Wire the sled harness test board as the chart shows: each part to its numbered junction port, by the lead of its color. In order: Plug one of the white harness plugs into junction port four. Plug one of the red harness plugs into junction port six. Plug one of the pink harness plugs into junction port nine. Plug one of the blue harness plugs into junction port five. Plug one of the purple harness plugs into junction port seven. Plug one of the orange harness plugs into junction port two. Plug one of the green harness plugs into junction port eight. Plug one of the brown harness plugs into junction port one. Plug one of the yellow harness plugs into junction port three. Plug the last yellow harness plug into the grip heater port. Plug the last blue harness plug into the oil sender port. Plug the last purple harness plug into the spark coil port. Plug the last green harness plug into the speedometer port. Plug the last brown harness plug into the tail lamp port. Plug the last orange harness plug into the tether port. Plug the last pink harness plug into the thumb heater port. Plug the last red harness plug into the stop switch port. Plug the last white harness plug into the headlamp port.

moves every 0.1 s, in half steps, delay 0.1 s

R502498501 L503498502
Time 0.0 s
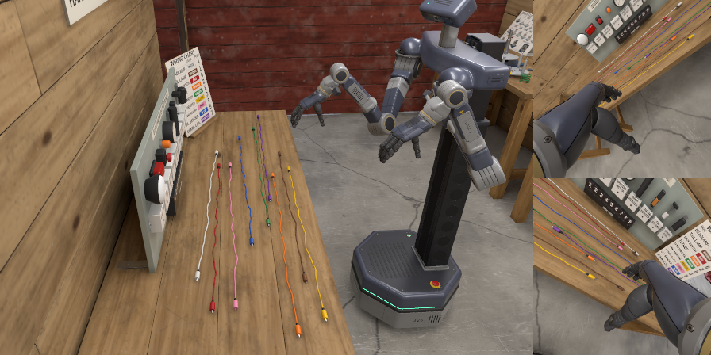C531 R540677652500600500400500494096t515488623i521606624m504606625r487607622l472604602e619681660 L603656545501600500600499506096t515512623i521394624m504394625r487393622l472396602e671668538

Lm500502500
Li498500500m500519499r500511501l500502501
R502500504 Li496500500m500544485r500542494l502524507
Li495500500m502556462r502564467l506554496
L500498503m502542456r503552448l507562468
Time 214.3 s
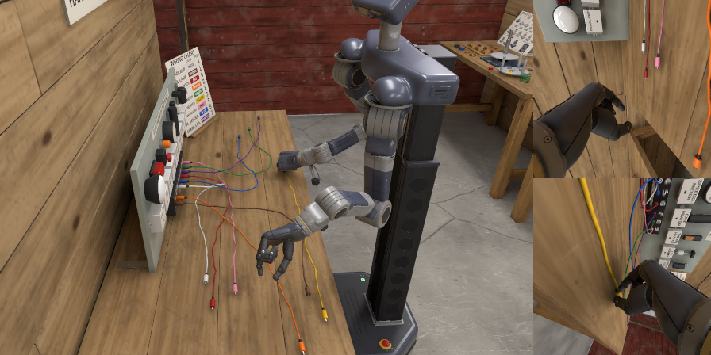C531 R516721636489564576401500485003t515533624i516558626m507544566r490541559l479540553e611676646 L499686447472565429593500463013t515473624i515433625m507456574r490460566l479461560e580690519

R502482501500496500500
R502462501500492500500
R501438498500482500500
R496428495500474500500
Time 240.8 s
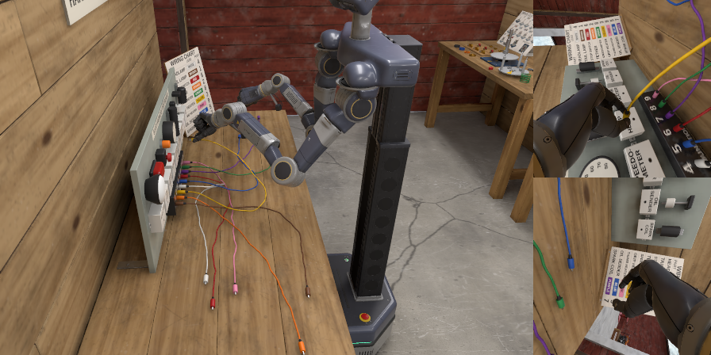C531 R470686724463564567412500452013t515527624i515567625m506543574r490540566l479540559e554690656 L427677619424564492510499401001t516465624i517442626m507455563r490457556l478459551e514668543

L479506502
L491500499502502501500t503488496i501513495
Lt502493498i499508497
Lt502495499i499506498
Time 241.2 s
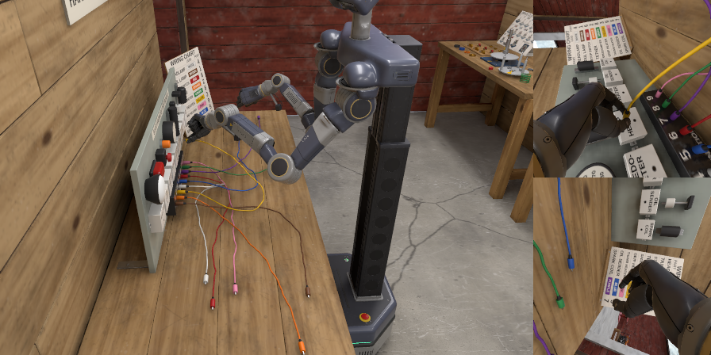C531 R470686724463564567412500452013t515527624i515567625m506543574r490540566l479540559e554690656 L424678620424564494508500400002t516466624i517442626m507455563r490457556l478459551e513667543

Ll500500501
Lt501494498m500500501
hold
hold
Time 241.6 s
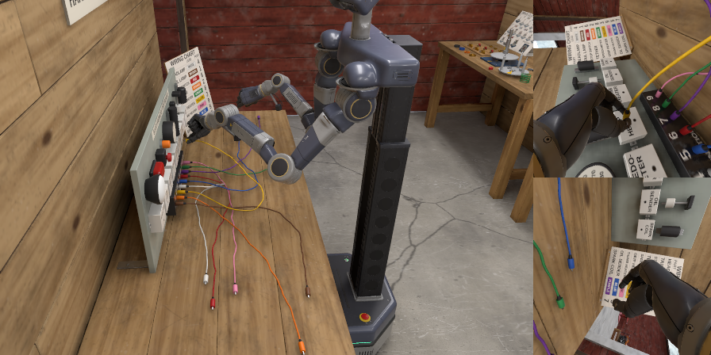C531 R470686724463564567412500452013t515527624i515567625m506543574r490540566l479540559e553690656 L424678620423564494508500400002t517466624i516442626m507455564r490457556l478459551e513667543

hold
hold
L502500497
hold
hold
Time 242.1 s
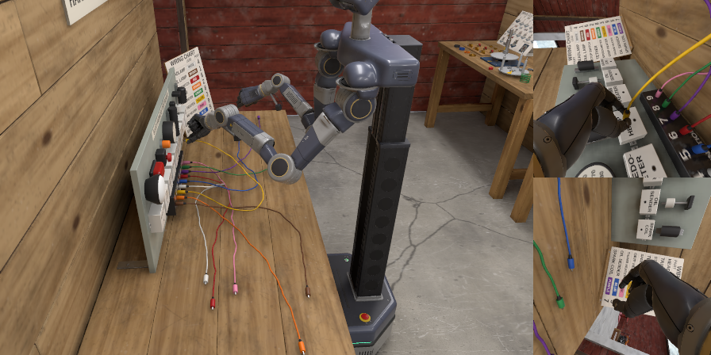C531 R470686724463564567412500452013t515527624i515567625m506543574r490540566l479540559e553690656 L424678620424564494508500400002t517466624i516442626m507455564r490457556l478459551e513667543

hold
L498508496501506496500t499494499r500500501
L493520495500510490500
L491524496500510490500
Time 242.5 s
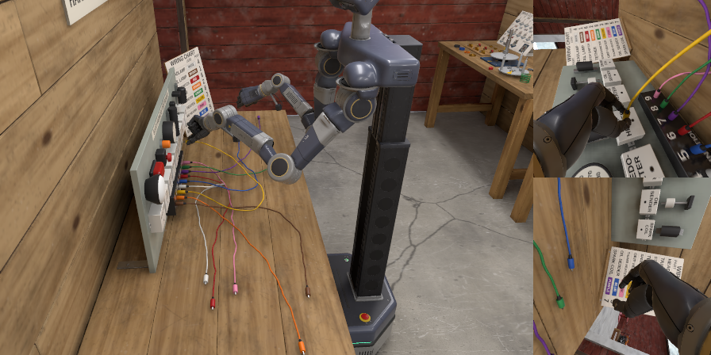C531 R470686724463564567412500452013t515527624i515567625m506543574r490540566l479540559e553690656 L423681619426567497504500400003t516466624i516442626m507455564r490457557l478459552e512666543

L494522498501510491500
L494514498502506494500
L494506498
L497500498
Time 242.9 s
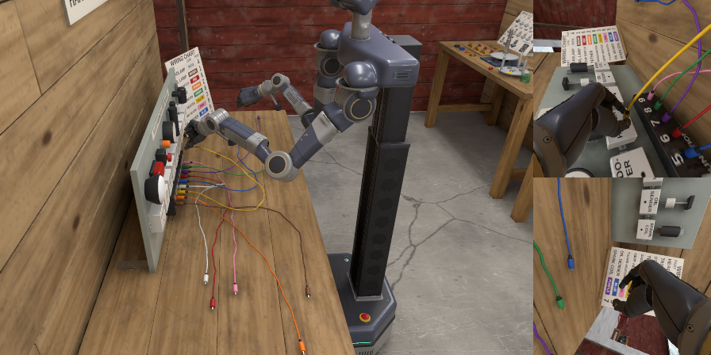C531 R470686724463564567412500452013t515527624i515567625m506543574r490540566l479540559e553690656 L421685619429570501500500400002t516466624i516442626m507455564r490457557l478459552e510664543

L497498498
L497498498
L497498498
L497498498
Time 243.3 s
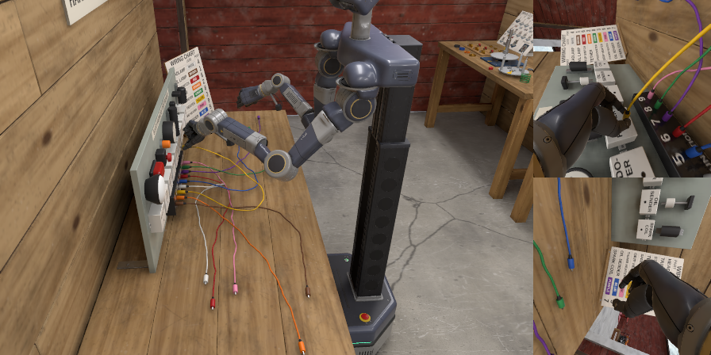C531 R470686724463564567412500452013t515527624i515567625m506543574r490540566l479540559e554690656 L420685619429570501500501400002t516466624i516442626m507455564r490457557l478459552e510664543

L495498497
L493496495t500493498i501507498l501500500
L493496495t500491497i501509497r500500499
L493498495t501489496i502511496m500500499
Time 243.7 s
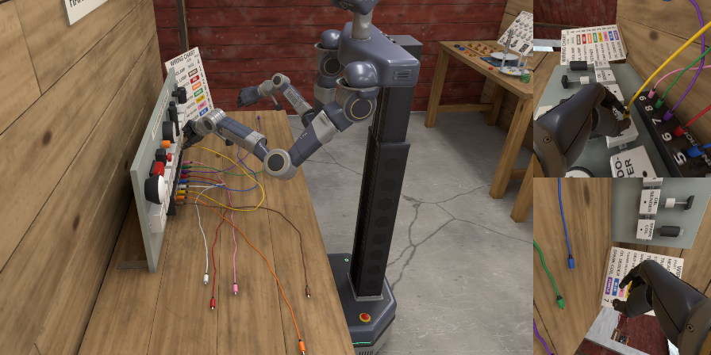C531 R470686724463564567412500452013t515527624i515567625m506543574r490540566l479540559e553690656 L419684619429570501499501400002t516466624i516442626m507455564r490457557l478459552e509663543

L493500495t500488496i502512496l500500499
Lt500487496i502514495
Lt500486495i503515494
hold
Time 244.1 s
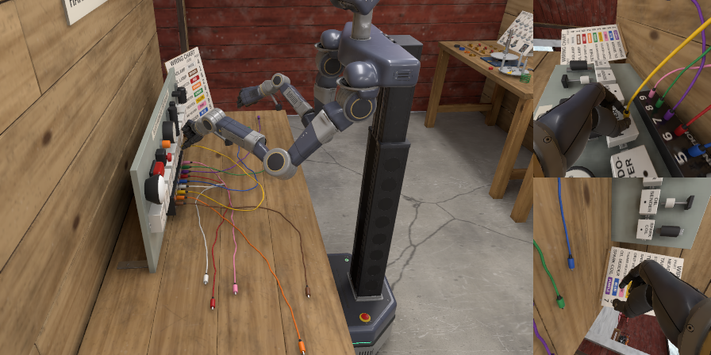C531 R470686724463564567412500452013t515527624i515567625m506543574r490540566l479540559e553690656 L418684619429570501499501400001t516465624i516442625m507455563r490457556l478459551e509663543

hold
hold
hold
L500498497
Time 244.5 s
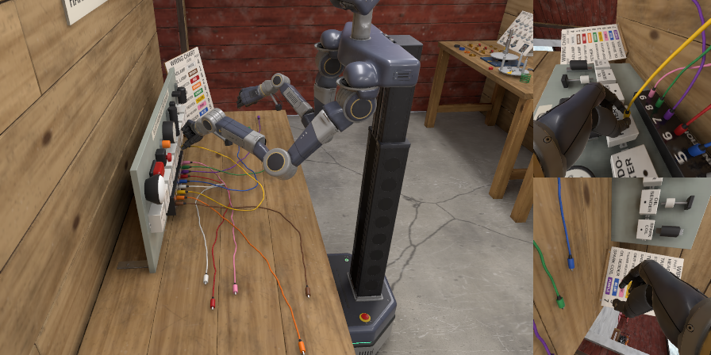C531 R470686724463564567412500452013t515527624i515567625m506543574r490540566l479540559e553690656 L418684619429570501499501400001t516465624i518442625m507455563r490457556l478459551e509663543

L503498500t500489497i501511496
Lt500496499i500504499
Lt500501500i500499500
Lt500502500i500498500
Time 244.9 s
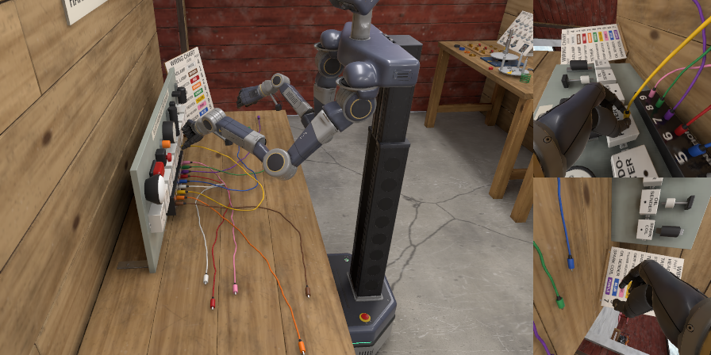C531 R470686724463564567412500452013t515527624i515567625m506543574r490540566l479540559e553690656 L418684619429570501500501400003t516466624i517441626m507455563r490457556l478459551e509663543

Lt500502500i500498500
hold
Li499498500m500501504r500501502l500500502
Lt499501500i498498500m500501506r500502506l500501503
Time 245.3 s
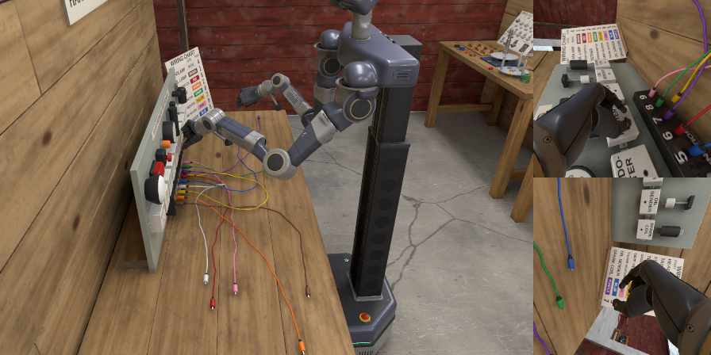C531 R470686724463564567412500452013t515527624i515567625m506543574r490540566l479540559e553690656 L418684619429570501500501400005t516468624i517439626m507455564r490457557l478459551e509663543

Lt499502500m499500506r500501505l501502506
Li499499500m499499504r500501503l501501504
Lm499499503r500500502l500500503
Lm500500502r500500502l500500502
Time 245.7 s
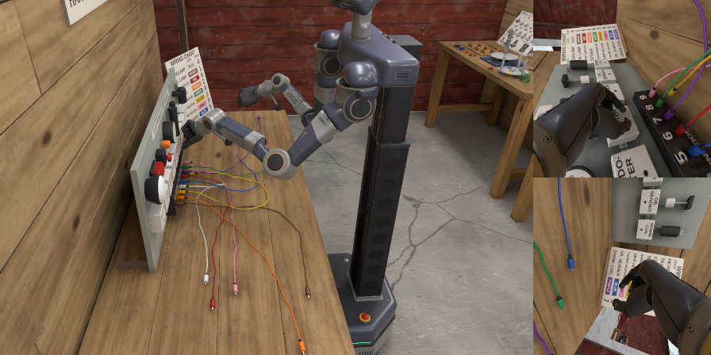C531 R470686724463564567412500452013t515527624i515567625m506543574r490540566l479540559e554690656 L418684619429570501500501400008t516470624i516437626m506455570r490459562l478460556e509663543

Lm500500502r500500502
Lm500500502r500500502l500500502
Lm500500502r500500502l501500501
Ll501500501
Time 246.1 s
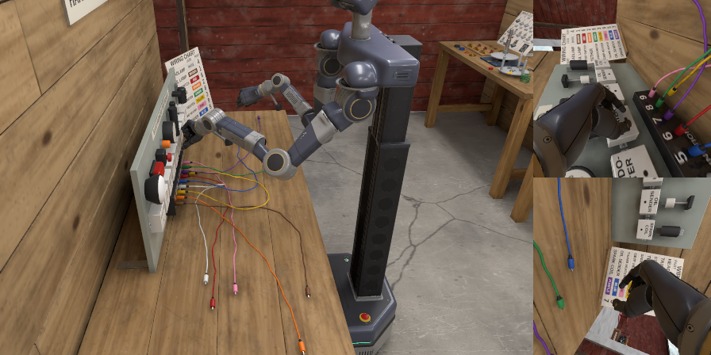C531 R470686724463564567412500452013t515527624i515567625m506543574r490540566l479540559e554690656 L418684619429570501500501400008t516470624i516437626m506456572r490459564l478460559e509663543

Lm500501501r500501501
Lm500501501r500501501
hold
R502500494500498500500t500504500i500496500 L510494500t499503501i499497500m500500501
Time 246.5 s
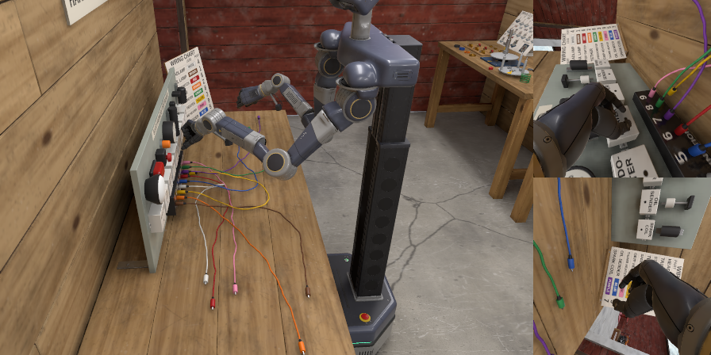C531 R470686724463564567412500452013t515527624i515567625m506543574r490540566l479540559e554690656 L418684619429570501500501400007t516470624i516437626m506456574r490460566l479460559e509663543

R502502470500494500500 L537484499499492502500
R502504445500488500500t500501500i499500500 L563476493499484502500
R504506429500484500500t501510498i501491498m500500499r500500499l500500499 L570474474499480502500t500501500
R504506422500482500500t500501500i500499500m500501500r500501500l500499500 L566482448499478502500i500499500
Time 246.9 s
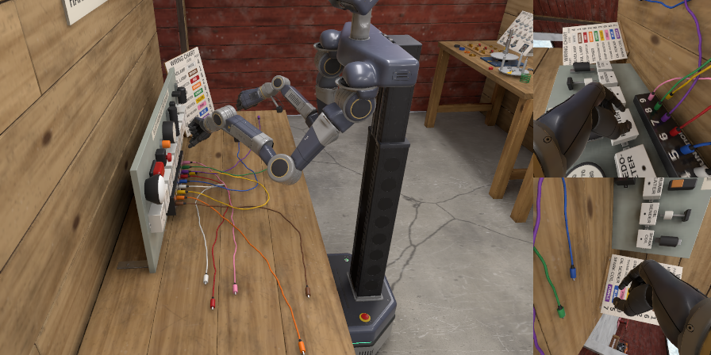C531 R469687714458564564417500445007t515531624i515563625m506543574r490540566l479540559e563690657 L429680617428569493509500400012t515472625i515435626m506456575r490460566l479460559e515669541

R502508418500480500500t501510497i502490497m500500498r500501499l500500499 L554494423499478502500
R498508416500480500500t499496501i499503501m500500501r500500501l500500501 L543502408500476500500e564536469
R498508416500480500500 L540506401498476499500
R500508417500480500500m500500501 L541506400497476500500
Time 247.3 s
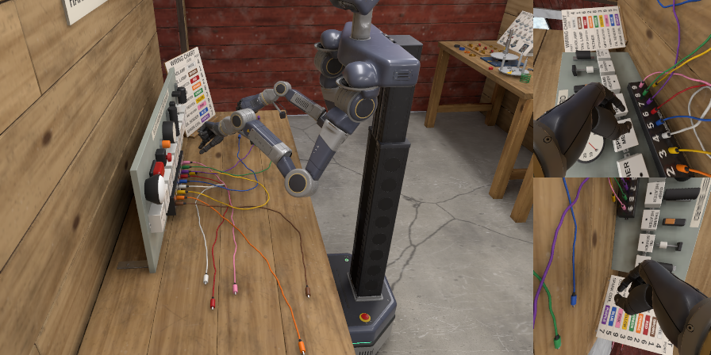C531 R469689695449564557426500433003t515534624i516560625m506543574r490540566l478539560e576688661 L440680597430569481527500404012t515473625i515434625m506456575r490460566l479460559e530678535

R503508416499480502500 L541506400497476500500
R503508416499480502500 L540506398497476500500
R502510418500480500500 L540506398497478500500
R500510417500480500500 L540506398497478500500
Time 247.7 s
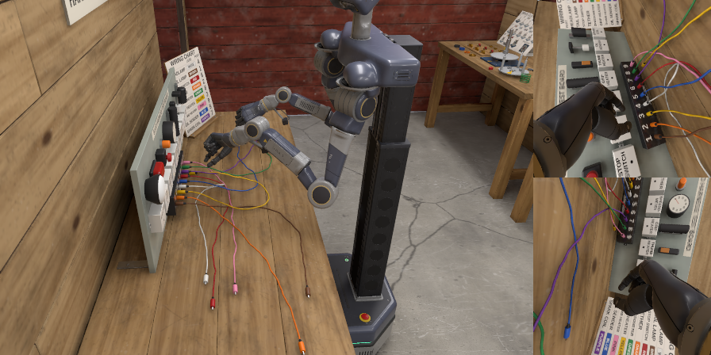C531 R468691676440564548437500422007t515531624i515562625m506544574r490540566l478539560e584686665 L448681575434568468543500410012t515473625i515434625m506456575r490460566l479460559e548685536

R499508418500482500500 L540506398497476500500
R500508420500482500500 L540506398497476500500
R502508418500480500500 L541506400497476500500
R502510418500480500500 L541506400497476500500
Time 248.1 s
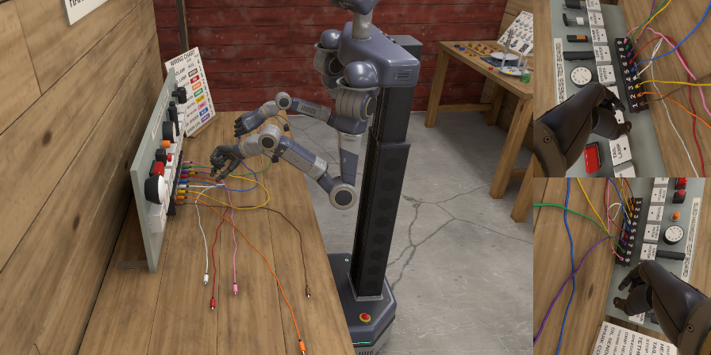C531 R468693658434564540449500414007t515531624i515562625m506544574r490540566l478539560e584685668 L457682552440567456558499419012t515473625i515434625m506456575r490460566l479460559e563689545

R500508417500480500500 L540506401497476500500
R500508417498480499500 L539506400497478500500
R499508418498480499500 L539506400499478502500
R499508418499480502500 L540506401500476500500
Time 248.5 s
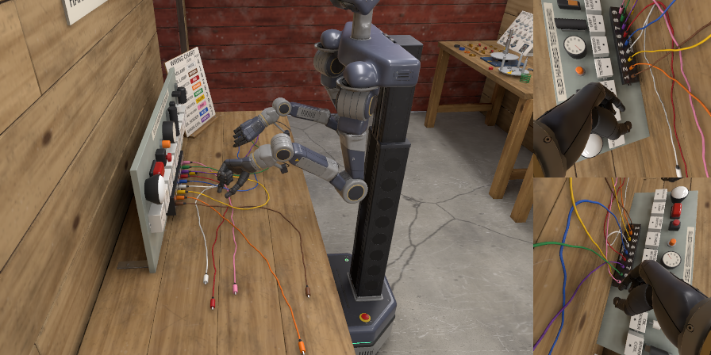C531 R467696639429564529462500407007t515531624i515562625m506544574r490540566l478539560e580686669 L466683530447566446571499430012t515473625i515434625m506456575r490460566l479460559e570690555

R500510420499480502500 L540506401497476500500
R501512422500480500500 L540504401497476500500
R501516432500480500500 L540504401499476502500
R501524447500480500500 L540504401499476502500
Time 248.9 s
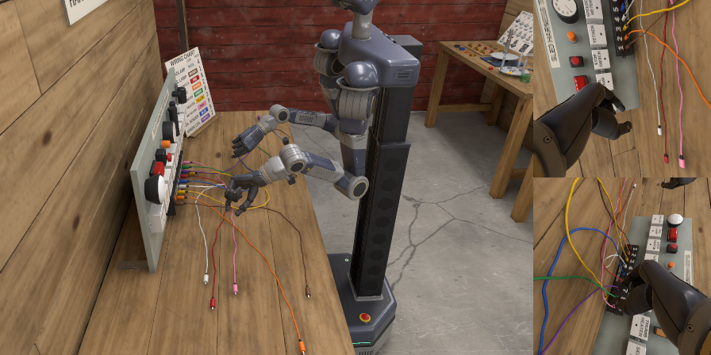C531 R466699622426564519476500403007t515531624i515562625m506544574r490540566l478539560e575688668 L474684507458565437583500444012t515473625i515434625m506456575r490460566l479460559e570690558

R501536467498480499500 L539506403499478502500
R502544487498482499500 L537504406499478502500
R502544497500484500500 L534502417497480500500
R502538501500488500500 L528502432497484500500
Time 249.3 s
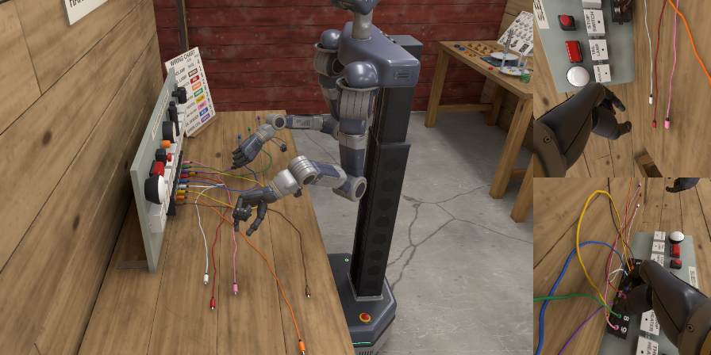C531 R466708617424565508490500401007t515531624i515562625m506544574r490540566l478539560e574688668 L483686486468564430591500458012t515473625i515434625m506456575r490460566l479460559e568690554

R503522502499492502500 L518500461500490500500
R503508502 L506500487
L503498500
R500500503
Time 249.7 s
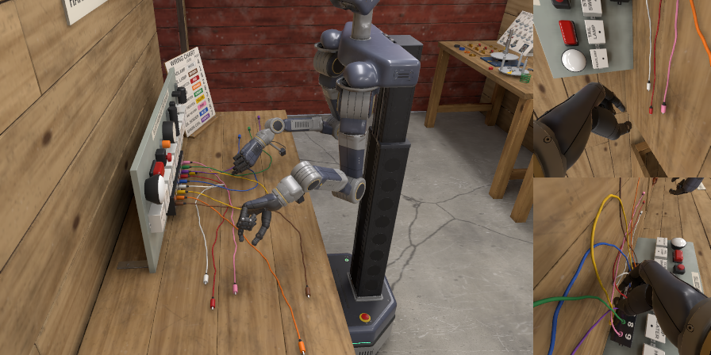C531 R466711617423564505493500400007t515531624i515562625m506544574r490540566l478539560e575688669 L485686480471564429593500462012t515473625i515434625m506456575r490460566l479460559e567690552

hold
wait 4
L500498503
L499498504
hold
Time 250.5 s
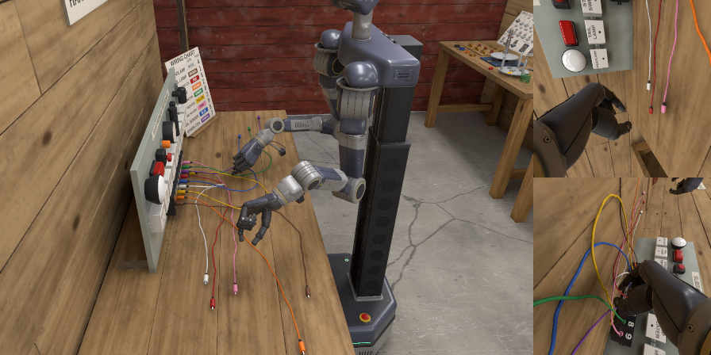C531 R466711617423564505493500400007t515531624i515562625m506544574r490540566l478539560e575688669 L485686481471564429593500462012t515473625i515434625m506456575r490460566l479460559e567690552

hold
R503500500
R512512501
R520524502
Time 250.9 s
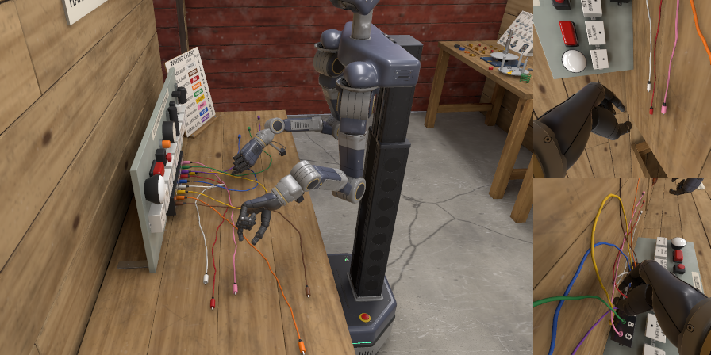C531 R467712617423564505493500400007t515531624i515562625m506544574r490540566l478539560e576687669 L484686481471564429593500462012t515473625i515434625m506456575r490460566l479460559e567690552

R520526502
R514524500
R509522501
R503516502
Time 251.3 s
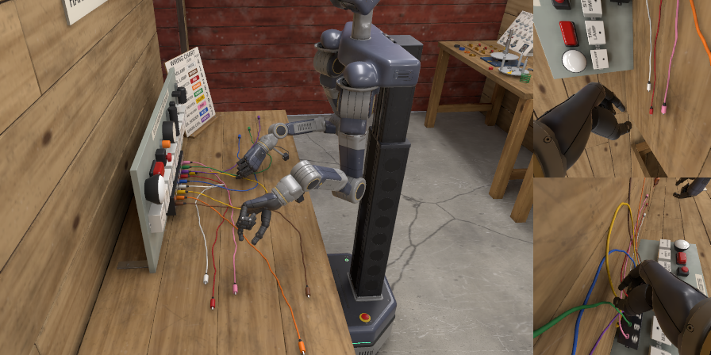C531 R470717617423564505493500400007t515531624i515562625m506544574r490540566l478539560e579686671 L484686481471564429593500462012t515473625i515434625m506456575r490460566l479460559e567690552

R502508501
hold
hold
Rt500505500i500496500
Rt501506500i501495500
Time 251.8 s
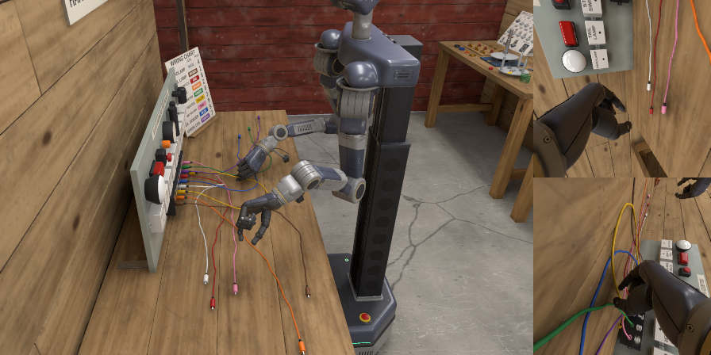C531 R470719617423564505493500400006t515532625i515562625m506544574r490540566l478539560e579686672 L484686481471564429593500462012t515473625i515434625m506456575r490460566l479460559e567690552

hold
Rt500505500i500495500
Rt500505500i500495500
Rt500505500
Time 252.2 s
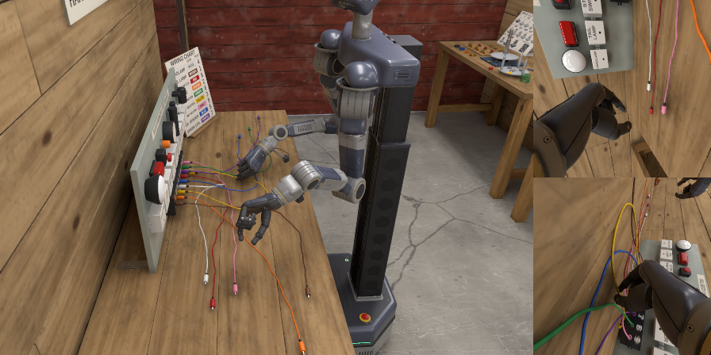C531 R470719617423564505493500400000t515538625i516556626m506543574r490540566l478539560e579686672 L484686481471564429593500462012t515473625i515434625m506456575r490460566l479460559e567690552

Rt500506499i501494499
Rt500508499i501493499
hold
Rt500506498
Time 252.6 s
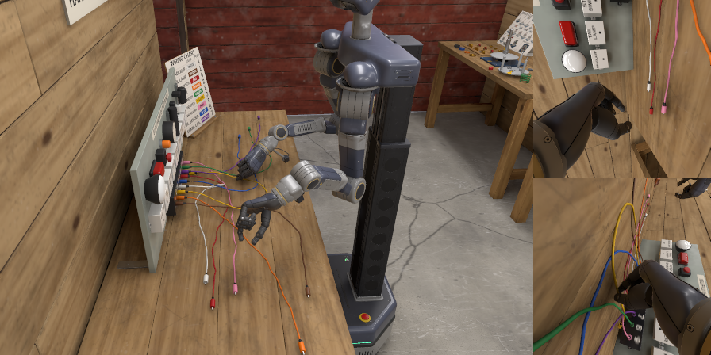C531 R470719617423564505493500400000t515539626i516555626m506543574r490540566l478539560e579686672 L484686481471564429593500462012t515473625i515434625m506456575r490460566l479460559e567690552

Rt501511496i502489496m500500498r500500498l501500498
Rt501515495i503485495m500500497r500500497
Rt501516495m500500497l501500497
R503498500m500500497r500500497
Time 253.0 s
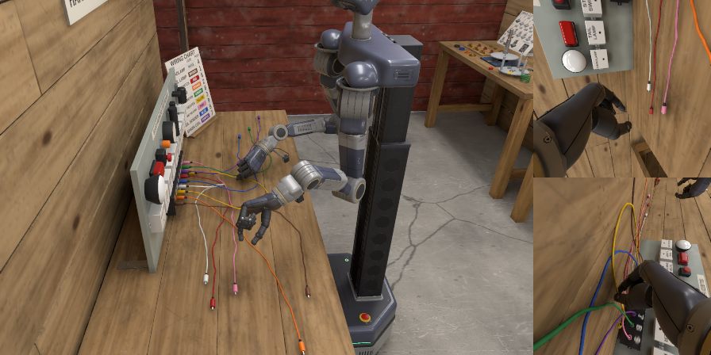C531 R470719617423564505493500400000t516539626i518553626m506544572r490540564l479539558e579686672 L484686481471564429593500462012t515473625i515434625m506456575r490460566l479460559e567690552

R513492492500498500500m500500497r500500497l501500497
R525484486500496500500m500500497
R534478480500494500500m500500497r500500497l500500498
R537472479500494500500m500500497l500500498
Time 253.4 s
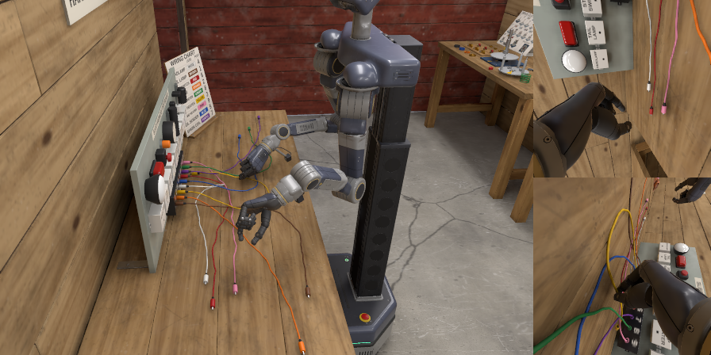C531 R474716614423564503496500400000t516540626i518552626m506544568r490540561l479539555e581685673 L484686481471564429593500462012t515473625i515434625m506456575r490460566l479460559e567690552

R533464481500494500500m500500497r500501497l500500498
R529456484m500500497r500501497l500501498
R525446488500496500500m500500497l500501498
R522438493500494500500m500501498r500501498
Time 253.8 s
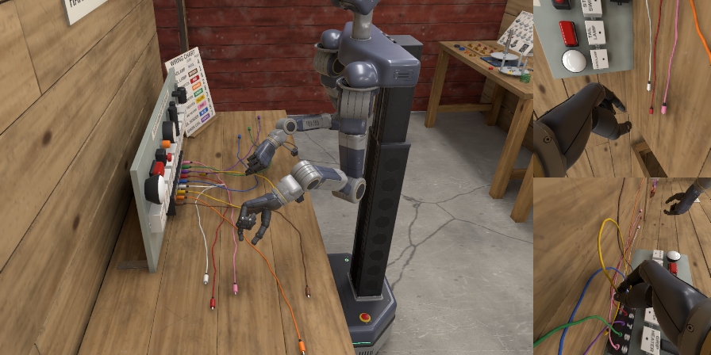C531 R481706610423564500500500400000t516540626i518552626m506544564r490541557l478540552e582685675 L484686481471564429593500462012t515473625i515434625m506456575r490460566l479460559e567690552

R521434495500494500500l500501499
R522432496500494500500m500501499r500501499
R522428501500494500500r500502499l500501499
R522428503500494500500
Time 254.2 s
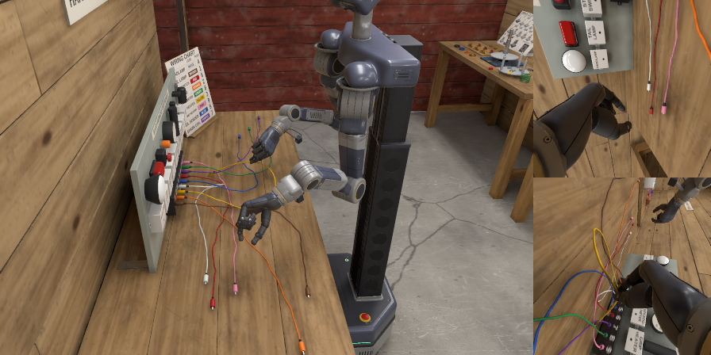C531 R485691609423564497504500400000t516540626i518552626m506545563r490542556l478541551e581685674 L484686481471564429593500462012t515473625i515434625m506456575r490460566l479460559e567690552

R524434507500494500500
R529442511500494500500
R541464514500494500500
R551490519500494500500
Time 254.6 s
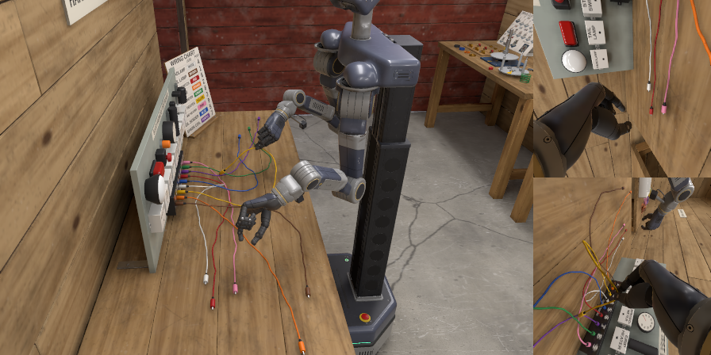C531 R492679611424564493509500400000t516540626i518552626m506545562r490543556l478542551e580686673 L484686481471564429593500462012t515473625i515434625m506456575r490460566l479460559e567690552

R557514520500494500500
R555530519500496500500
R546546515500496500500
R535558513500494500500 L502500501
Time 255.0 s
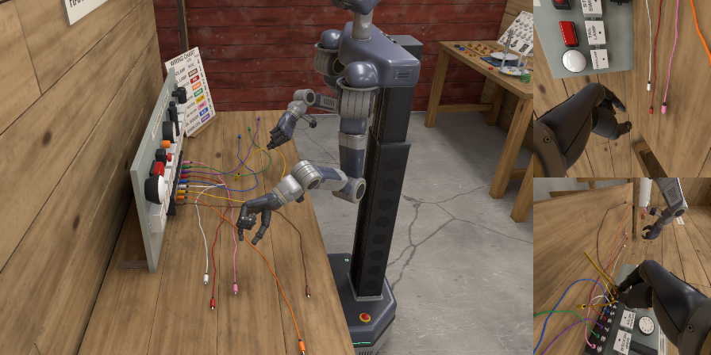C531 R503685614424564490513500401000t516540626i518552626m506545562r490543556l478542551e596675685 L485686481471564429593500462012t515473625i515434625m506456575r490460566l479460559e567690552

R531564512500494500500
R528566512500494500500
R528564512500494500500
R527560510500494500500
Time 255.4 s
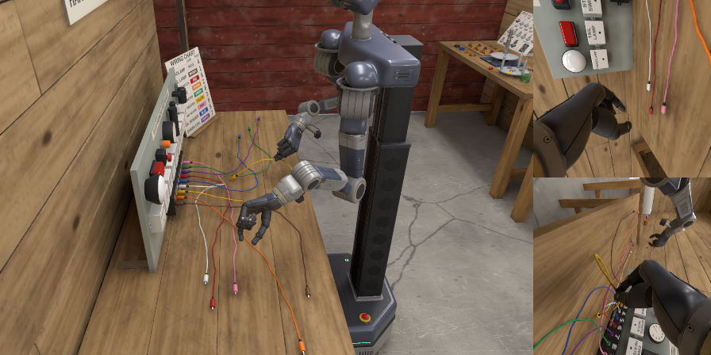C531 R509699617425564487518500402000t516540626i518552626m506545562r490543556l478542551e602665695 L485686481471564429593500462012t515473625i515434625m506456575r490460566l479460559e567690552

R526556508500494500500
R524554507500494500500
R523552506500494500500
R521550505500496500500
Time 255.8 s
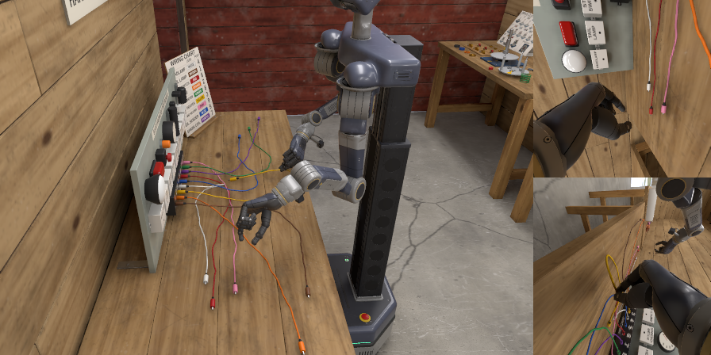C531 R515712618425565483522500402000t516540626i518552626m506545562r490543556l478542551e598661705 L485686481471564429593500462012t515473625i515434625m506456575r490460566l479460559e567690552

R517542504500496500500
R514534505500496500500
R509520504
R506508502
